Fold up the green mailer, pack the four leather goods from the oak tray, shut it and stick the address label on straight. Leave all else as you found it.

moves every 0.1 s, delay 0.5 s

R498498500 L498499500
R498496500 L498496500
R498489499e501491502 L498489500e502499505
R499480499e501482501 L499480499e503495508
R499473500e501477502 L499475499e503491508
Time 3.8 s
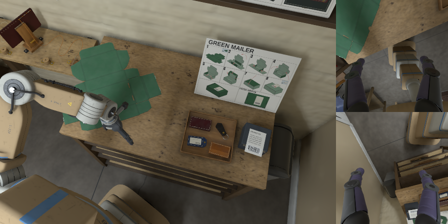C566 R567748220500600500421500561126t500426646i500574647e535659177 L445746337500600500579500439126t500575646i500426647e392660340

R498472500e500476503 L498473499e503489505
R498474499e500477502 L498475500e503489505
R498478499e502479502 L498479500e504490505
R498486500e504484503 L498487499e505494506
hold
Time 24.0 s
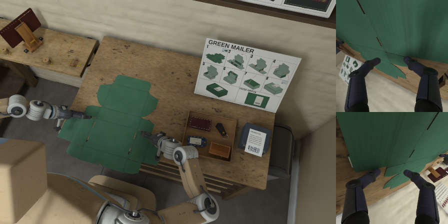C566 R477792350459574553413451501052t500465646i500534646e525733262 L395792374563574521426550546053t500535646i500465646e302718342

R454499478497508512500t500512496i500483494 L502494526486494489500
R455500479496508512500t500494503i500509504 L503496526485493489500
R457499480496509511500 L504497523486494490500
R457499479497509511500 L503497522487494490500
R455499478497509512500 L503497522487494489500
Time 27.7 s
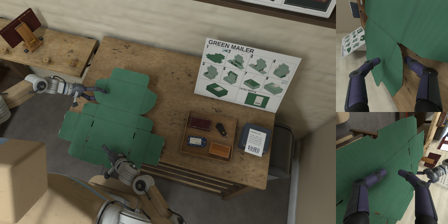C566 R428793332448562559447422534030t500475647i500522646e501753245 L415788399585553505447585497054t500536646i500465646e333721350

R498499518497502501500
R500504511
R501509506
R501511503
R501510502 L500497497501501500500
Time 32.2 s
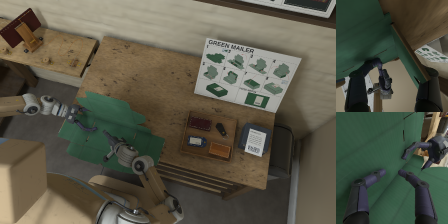C566 R427793347449564558451423542027t500478645i500522646e496753260 L410794366586549485537460584054t500537646i500466646e318719348

R497488481499501501500 Lt500492499i500496501
R492487472499501505500 Lt500491499
R487490467499500510500t500494501
R481495461499500515500t500501499 Li500496502
R478499456498500518500t500511498 Li500495502
R476501453498500520500t500513497
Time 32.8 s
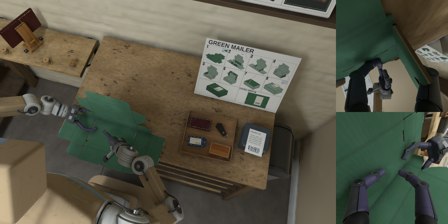C566 R426790344449564557452424543036t500469648i500522646e497753258 L410794366586549485537461584054t500537646i500466646e318719348

R476503454498500520500t500510498
R479509462498500517500t500505499 Li500494501
R483516473499500512500
R488523487499500507500
R493526500 Lt500491499i500493501
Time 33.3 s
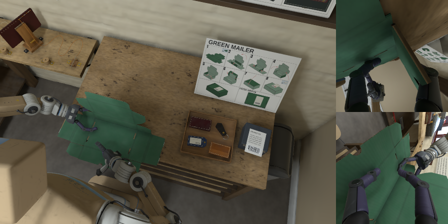C566 R417788327436553556470416545036t500469648i500522646e496755240 L410794367586549485537461584053t500536646i500466646e318719348

R498518514
R501507523501500499500
R502495521502500498500
R502486513503501497500 Li500493502
R501479506506502494500
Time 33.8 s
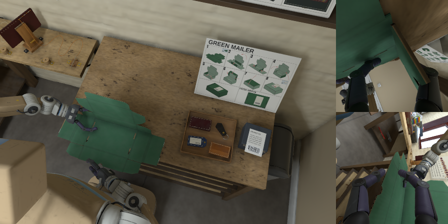C566 R408796313426539555489413547028t500477646i500522646e491755231 L410794367586549485537461584053t500536646i500466646e318719348

R500476502508502492500 Lt500493500
R500473504509502491500t500502500
R501474508509503490500 Lt500493499i500492501
R502476514507503490500t500507498
R503479520504504491500t500509498
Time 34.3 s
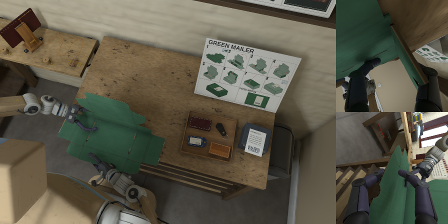C566 R408796322428539557487411544029t500476646i500522646e490756236 L410794367586549485537461584053t500535646i500465646e318719348

R504485524499504492500t500510498 Li500490501
R505489526495504493500t500509498 Lt500495499
R505494527494504494500t500509498 Li500490501
R505498527494503494500t500509497 Li500490501
R506503525493502493500t500508498 Lt500495499
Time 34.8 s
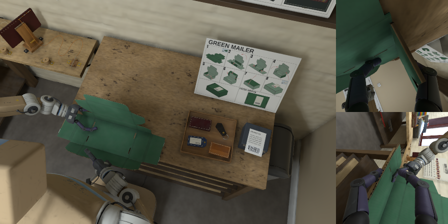C566 R408785326437544565472410534033t500472647i500522646e487757236 L410793366586549485537461584051t500534646i500467647e318719348

R506507523493501493500 Li500489501
R505510519494501494500t500501500 Lt500496499
R503509513495500496500t500499501
R502499498500500500500t500496502
R501491485506500505500t500493503 Li500488501
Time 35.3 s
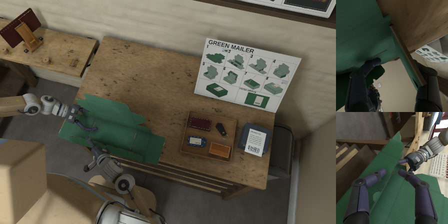C566 R411782338447556563464417544025t500481645i500522646e482758250 L410794367586549485537461584052t500535646i500466647e318719348

R501490474509500507500t500492503e518501467
R504493469509499508500t500492502e520498463
R509498468509497507500t500493502 Li500488501
R514501470508497506500
R520504474506497505500 Li500487501
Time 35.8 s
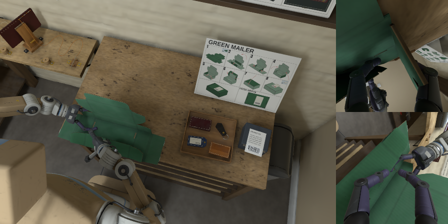C566 R412784343450563560461422549020t500485644i500522646e482758253 L410794367586549485537461584052t500535646i500466647e318719348

R524505478504498504500t500501499 Lt500496499
R526505480504498504500t500502499
R525505481503498503500t500502499
R516503488502498502500 Li500486501
hold
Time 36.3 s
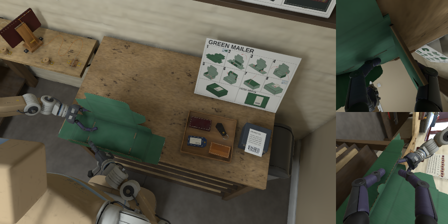C566 R416782328442547566469412535030t500475647i500522646e494755235 L410794367586549485537461584053t500535646i500466647e318719348

hold
hold
hold
R515500497496497499500t500494500i500507500 Li500485501
R529500495493494498500t500484500i500517500
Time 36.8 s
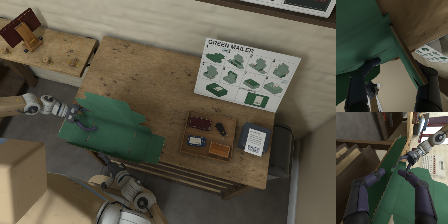C566 R426784320437541566472409530029t500477646i500522646e503749228 L410794367586549485537461584053t500536646i500466646e318719348

R537501495491492498500
R537501496491491498500 Lt500496500
R536501496490491498500
R535500496491491498500
R536500496491491498500
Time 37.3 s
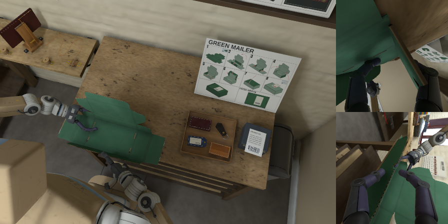C566 R434785319435546560469411534049t500466646i500532647e510746230 L410794366586549485537461584054t500535646i500465646e318719348

R534500499492490498500
R525500510496489497500
R514499522501488495500
R498498528505487495500
R487498528507486495500 Lt500497500
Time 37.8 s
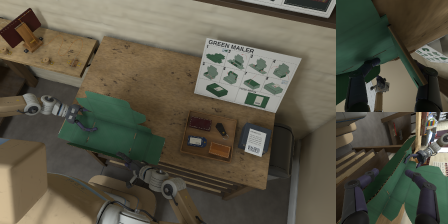C566 R450786317429555543461418541061t500461646i500539646e526734239 L410794367586549485537462585054t500535646i500464646e318719348

R477499524507486495500 Li500487501
R470499518506486495500
R466499508505488496500
R466498501504489496500
R469498495503490497500
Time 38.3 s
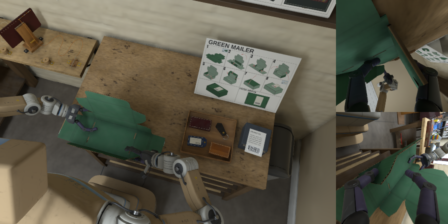C566 R454786328425560528446420527062t500460646i500539646e526733256 L410794366586549485537462585054t500535646i500464646e318719348

R475499491502492498500
R484499490502495499500 Lt500497499
R494499493
R510499501499503501500t500502500
R525499506498507502500 Li500488501
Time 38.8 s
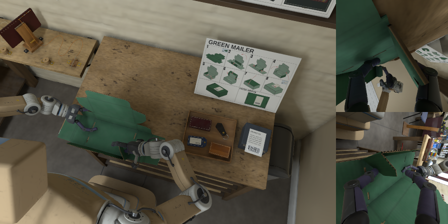C566 R439786331425563518438423511062t500460646i500539646e518736271 L410794366586549485537462585054t500536646i500464646e318719348

R534498503497509502500t500501500
R535499497497509502500
R533499495499508502500 Li500488502
R532499497502505501500t500499500
R530500504508498498500 Li500489502
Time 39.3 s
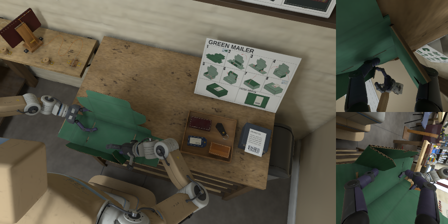C566 R440786330425563518438422511061t500461646i500539646e518736270 L411794366586549484537462584055t500536646i500464646e318719348

R527501512514492495500
R524501518518488493500
R523501521521486491500 Lt500496500
R523501522522485490500
R522501522522485491500
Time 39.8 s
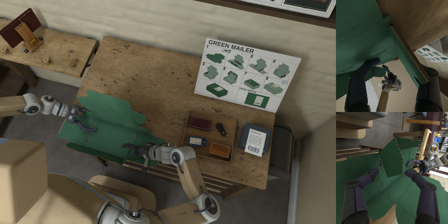C566 R459786330426562527439422511062t500460646i500539646e526732261 L410794366586549484538462584055t500536646i500464647e318719348

R520501523521486492500 Lt500496499
R517501525518487493500
R509501527512491494500
R498501526507495497500
R484500517
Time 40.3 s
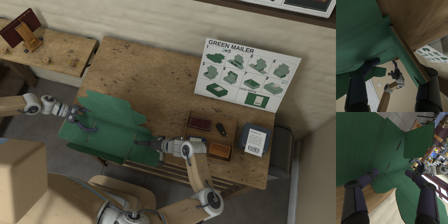C566 R470787340428562531431434471062t500460646i500539646e528727267 L410794366586549484538462584055t500536646i500464647e318719348

R475499505500501499500 Lt500496499
R476498487496504500500 Li500490501
R480497475493507501500
R479497475492509502500
R473497480491509503500
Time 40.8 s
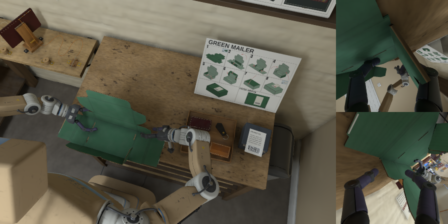C566 R471789354428561532432447450062t500460646i500539646e523725279 L410794366585549484538462584055t500536646i500464647e318719348

R467497490492508502500t500501500
R465498499494508501500t500502500
R465498507496507500500
R469499513498506500500 Lt500495500
R475499517500505499500t500502500
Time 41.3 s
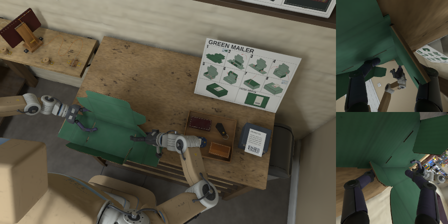C566 R460788345430564533428440464063t500459646i500539646e524731270 L410794366585549484538462584054t500536646i500465646e318719348

R482499518501504498500
R490499514
R497498508
R508498493500499501500 Lt500496499
R518498480500497502500
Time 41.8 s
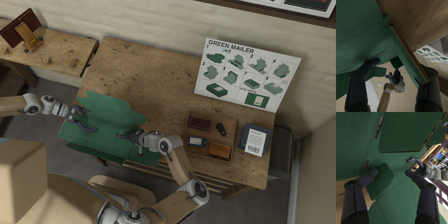C566 R443788350435566538424438478061t500461646i500539646e515736275 L411794366586549484538462584054t500535646i500464646e318719348

R527499478500496502500t500499500 Li500491501
R532499483501495501500 Li500491502
R533499487501495501500
R531499488501496501500
R520499492
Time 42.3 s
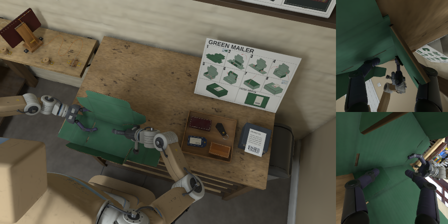C566 R445788350435566538425438477060t500462646i500539646e516736275 L410794366586549484537462584055t500536646i500464646e318719348

hold
hold
hold
R500499499 Li500491501
hold
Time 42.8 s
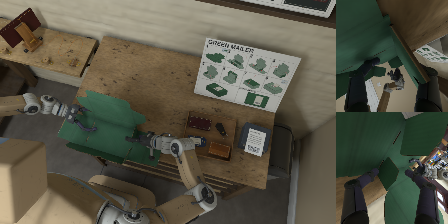C566 R460788343431564534427438471061t500461646i500539646e524731268 L410794366585549484538462584054t500536646i500465647e318719348

R501493496493503504500t500488500i500512500
R504484492481509511500t500476500i500524500
R506477488472513516500t500473500i500528500
R506475487469514517500
R505478488470514517500
R503485491474512515500t500498500 Li500492501
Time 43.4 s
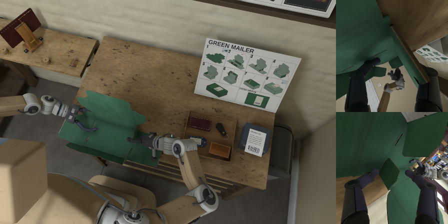C566 R460788343431564534428437472062t500460646i500539646e524731268 L410794366586549484538462584054t500536646i500464647e318719348

R502490492473512515500
R501492494471513516500e498498507
R500495494466516519500e498499506
R499498495461519522500e498501504
R498501495457520524500e494507502 Li500492502
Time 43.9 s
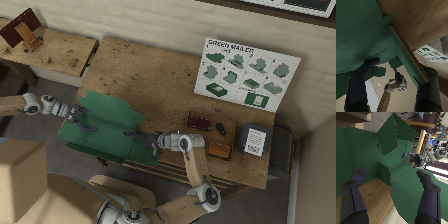C566 R463777338421557522448418523121t500431646i500569647e526728269 L410794366586549484538462584055t500536646i500464647e318719348

R497502496456521525500
R496503496459519523500
R495503497465517520500
R493502498475513514500
R491501499484508509500
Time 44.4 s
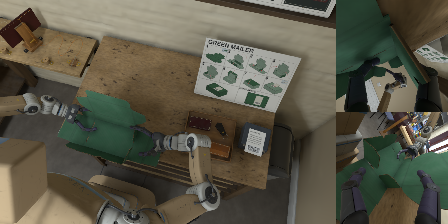C566 R463774335409538518489438578121t500431646i500569647e525729271 L411794366586549484538462584055t500536646i500464646e318719348

R486501502491504505500
R479502505
R476504506
R480507505
R487511503
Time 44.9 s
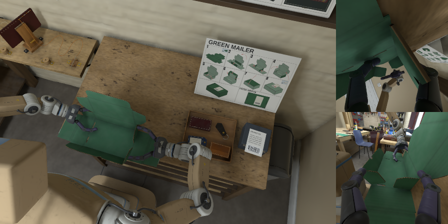C566 R460776334406519528528496596121t500431646i500569647e519738265 L410794366585549484538462584054t500536646i500465647e318719348

R493513501 Li500492501
R496510500
R498505499
hold
hold
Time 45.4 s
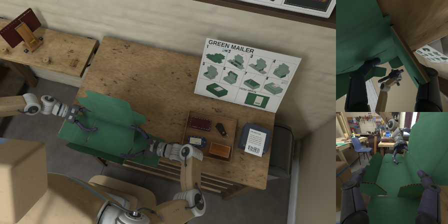C566 R451779337406517529530502595121t500431646i500569647e513741268 L410794366586549484538462584054t500536646i500465647e318719348

R500503499t500507500i500494500
R500504500t500513500i500488500
R500505501i500488500
R500506500t500508500i500489500
R500507499t500505500i500488500
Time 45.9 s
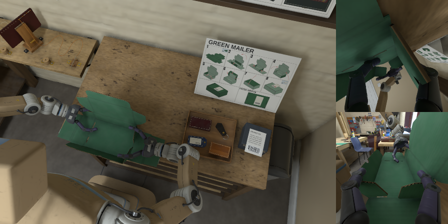C566 R449782338406517529530503595122t500430646i500569647e512742270 L410794366586549484538462584054t500536646i500465647e318719348

R499508499t500505500i500488500
Rt500506500i500488500
R498507498t500508500i500488500
R498507498t500509500i500495500 Lt500498500
R497507498t500508500i500495500 Lt500499500
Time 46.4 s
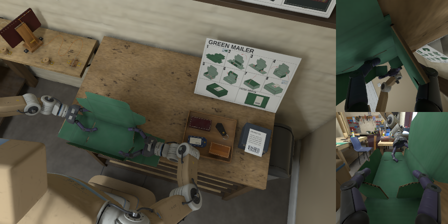C566 R450783339406517529530503595094t500443646i500554647e512741272 L410794366586549484538462584053t500535646i500465646e318719348

Rt500508500i500495500 Lt500501500
R497507497t500504500
R496507497t500505500 Lt500501500
R496506497t500501500i500498500 Lt500502500i500490501
R497506497t500504500i500493499
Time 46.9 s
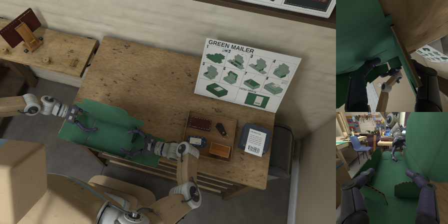C566 R449784340406518529530502595068t500455646i500539646e511741273 L410794366586549484538461584050t500533646i500466646e318719348

R497507497t500507499i500488498 Li500490502
R496507497t500509499i500486498
Ri500492499 Li500489502
R497506497t500502500i500498500
R497506497498501502500t500499501i500502501
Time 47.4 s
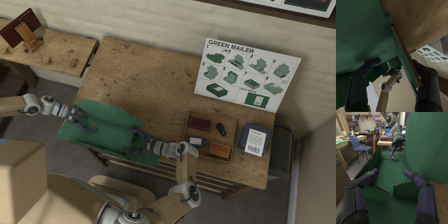C566 R449784340406518530530500595054t500463646i500534646e511741273 L410794366586549484538462584052t500535646i500466646e318719348

R497506497499503504500t500498501i500503501
R497506497500504506500t500498501i500503501 Li500488501
R496506497501505507500t500498501i500504501
R497506498501505507500
R497506497500506507500t500498500
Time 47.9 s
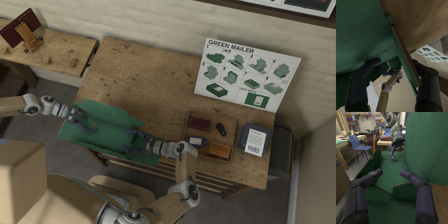C566 R448784341406518530530500595040t500470645i500527645e510741274 L410794366586549484538462584053t500535646i500466647e318719348

R497506497501506507500i500504501 Li500488501
R497506497501506507500
R498507497501506507500i500504500 Li500487501
hold
R499507496
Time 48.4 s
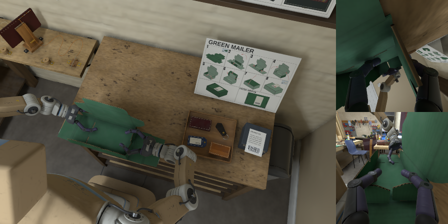C566 R448784342407509537537500593045t500468646i500529646e508744270 L410794366586549484538461584053t500535646i500466647e318719348

hold
hold
Rt500499500 L495499503t500504500i500482500
L490493506i500481500
L477493510
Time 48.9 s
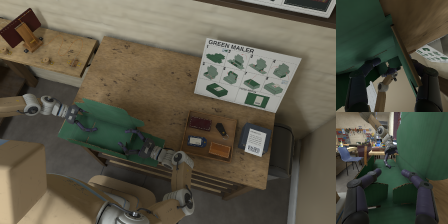C566 R447783342410501544544501590046t500467646i500530646e506747268 L410794366586549484537461584053t500535646i500465647e318719348

L466496512
L459498514i500502500
L460498513i500506500
L464498512i500510500
L471498510499499501500i500509500
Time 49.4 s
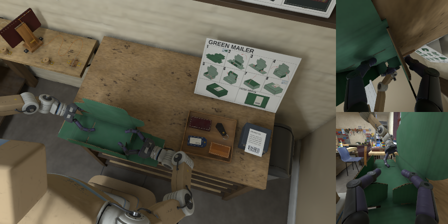C566 R447783342410501544544501590047t500466646i500530646e506747267 L404792369585550485537461584073t500539646i500449647e315717348

L481498506494496502500i500507500
L491497503489492503500
L499496501482487505500
L503496501476483507500
L506496500472481508500e500495502
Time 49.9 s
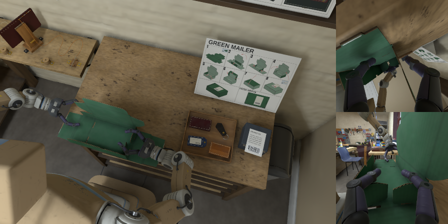C566 R447783342410501544544501590047t500466646i500530646e506747267 L387791375585550486537461585066t500539646i500457647e307714346

L507496499472481508500
L508495499474482507500
L507495500476483507500
L508496499474482507500
L509496499474482507500
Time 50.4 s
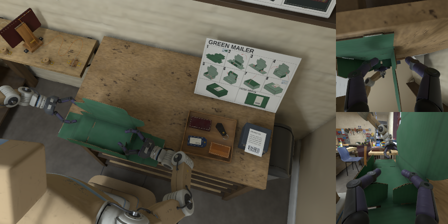C566 R447783342410501544544501590047t500466646i500530646e506747267 L385790377583554488516496599062t500539646i500460647e305712346

L510496498479485506500
L511497497485490505500
L518499493492495503500
L524500489497498501500
L517499479496496501500
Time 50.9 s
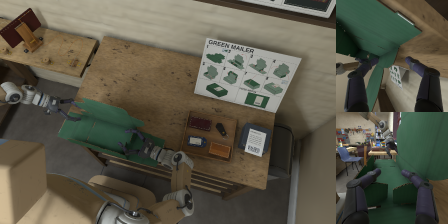C566 R447783342410501544544501590047t500466646i500530646e506747267 L390788377579560488479545587062t500539646i500460647e306712347

L505497470494494502500
L504497467493492503500
L512497468492491502500
L522497474492491502500
L529497480493492502500t500498501e512506503
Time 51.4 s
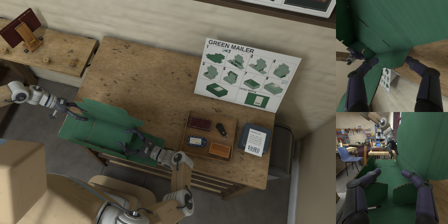C566 R447783342410501544544501590047t500466646i500530646e506747267 L398788372577562487469554578062t500539646i500460647e308714347

L533498487496493502500
L533499494499494502500
L532499500500495502500t500497500
L527499505501496502500
L518499507
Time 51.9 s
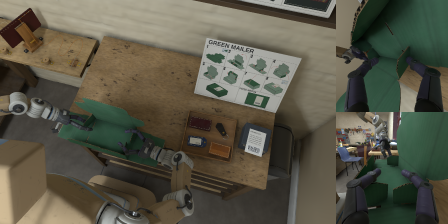C566 R447783342410501544544501590047t500466646i500530646e506747267 L405788358576564491455562564064t500541646i500460647e306716344

L509499506
L491499499500501499500
L476499494500503499500t500500499
L467499496500504498500
L466499502500504498500
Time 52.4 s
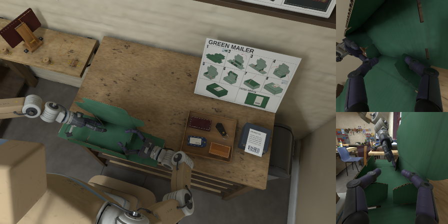C566 R447783342410501544544501590047t500466646i500530646e506747267 L419788358574567496448561560061t500539647i500460647e317719347

L466499505499504498500t500501500
L467499505498502499500
L470498499492497499500
L472497493486491500500
L476497487481487501500
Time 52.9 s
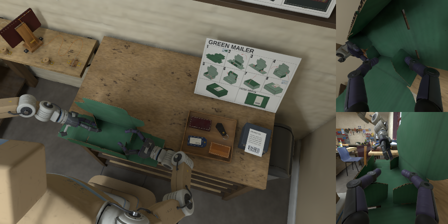C566 R447783342410501544544501590047t500466646i500530646e506747267 L408788358576565493452562562061t500538646i500460647e308717345

L477497483478484501500e480494488
L478497482477483501500
L479496482477484501500
L480497480477484500500
L482498478480485500500
